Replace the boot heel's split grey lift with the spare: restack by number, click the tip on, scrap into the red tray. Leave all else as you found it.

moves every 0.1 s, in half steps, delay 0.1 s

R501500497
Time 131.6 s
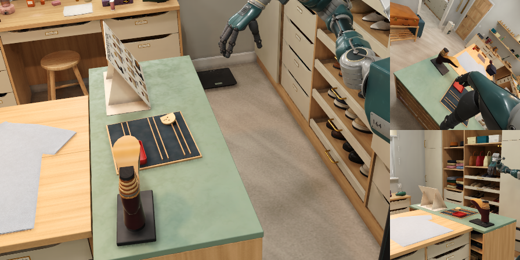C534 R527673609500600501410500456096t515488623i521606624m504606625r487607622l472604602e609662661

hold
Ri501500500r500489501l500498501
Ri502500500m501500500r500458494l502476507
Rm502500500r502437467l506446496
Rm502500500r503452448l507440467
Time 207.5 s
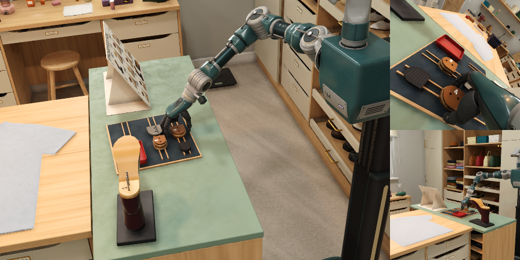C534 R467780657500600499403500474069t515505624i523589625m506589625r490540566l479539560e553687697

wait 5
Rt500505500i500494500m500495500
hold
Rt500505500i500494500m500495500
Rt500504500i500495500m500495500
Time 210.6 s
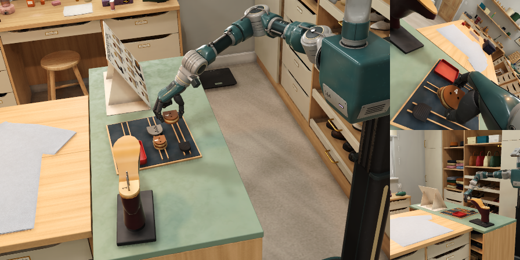C534 R462747634500600499402499479052t515512624i524579625m507580625r490542556l478542551e548685695

R485422411500504500500
R485422411500506500500
R484422409
R483426407500504500500
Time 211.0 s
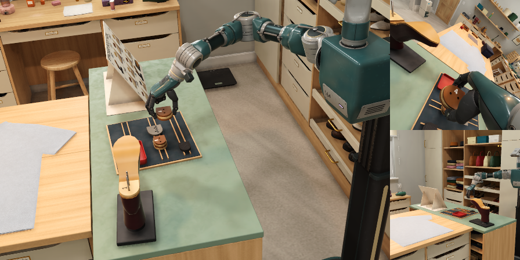C534 R458734618500600499402499482052t515512624i524579625m507580625r490542556l478542551e539686688

R483428407500504500500
R481438404501506502500e433486424
R480454395
R479474389
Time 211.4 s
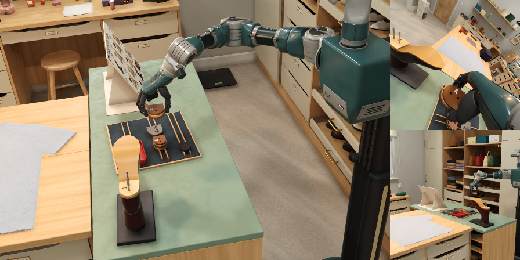C534 R454720598499600499401499485052t515512624i524579625m507580625r490542556l478542551e525685675

R477488385500500500500
R477498385500502500500
R479500384
R479500384e466492394
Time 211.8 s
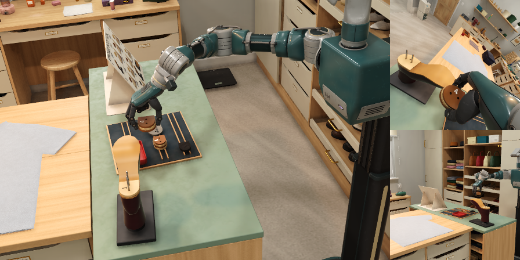C534 R448718575500600500401500486052t515512624i524579625m507580625r490542556l478542551e513684655

R477498385
R477498385
R476502384
R477500385498502501500
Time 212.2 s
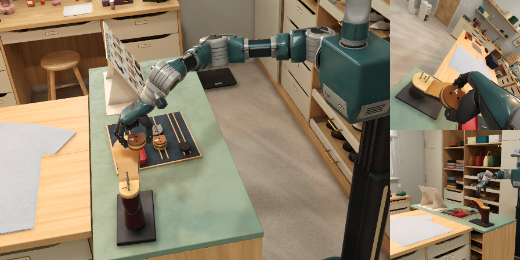C534 R442719548500600500401500486052t515512624i524579625m507580625r490542556l478542551e506683625

R478500391
R485508413
R491524447
R496534479
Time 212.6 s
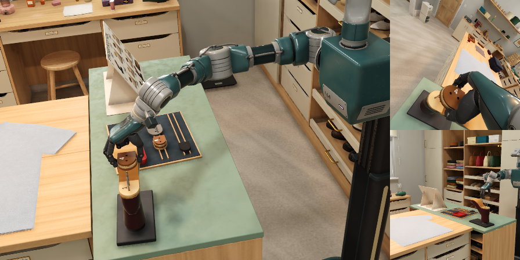C534 R439720531500600500401500487052t515512624i524579625m507580625r490542556l478542551e507681608

R500532496
R501520502
R503508501
hold
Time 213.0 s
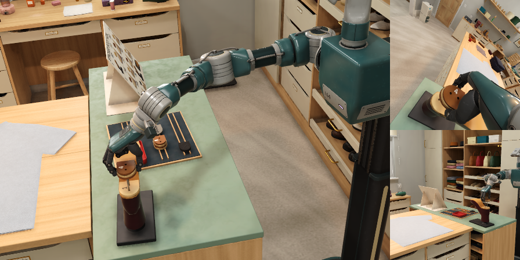C534 R438726530500600499401500487052t515512624i524579625m507580625r490542556l478542551e508685605

hold
hold
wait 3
R504504500
R504508502
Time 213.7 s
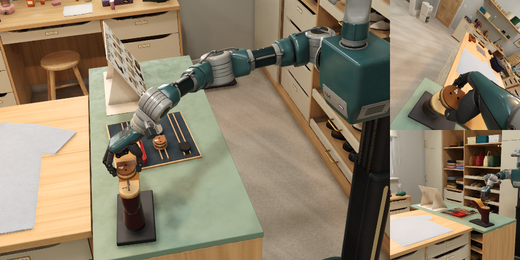C534 R438726530500600499401500487052t515512624i524579625m507580625r490542556l478542551e508685605

R504512502e499498498
R503510501e500498496
hold
hold
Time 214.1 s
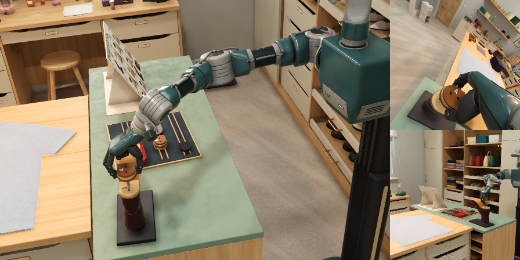C534 R438728530500600499401499487052t515512624i524579625m507580625r490542556l478542551e508685605

hold
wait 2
R504506500
R503516498
R503532498
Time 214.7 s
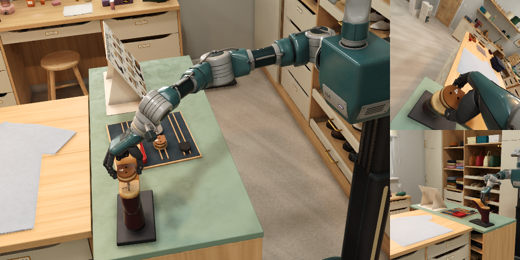C534 R438729530500600499401500487052t515512624i524580625m507580625r490542556l478542551e508686605

R503542498
R504542500
R504534500
R503524498
